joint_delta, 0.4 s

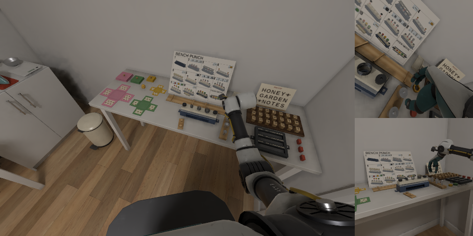R joints 24 20 79 2 -69 27, 562 -427 906, 2 -1 -100, 87 -49 3, 45, tips 15 17 124, 24 77 126, 6 77 125, -10 41 66, -21 39 59. Torso joints 419. Base. Camera 70 -17 1517, 63 -11 -77, -17 -99 0

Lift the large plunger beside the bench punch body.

R507488463486533501500t500500500i500500500m500500500r500500500l500500500
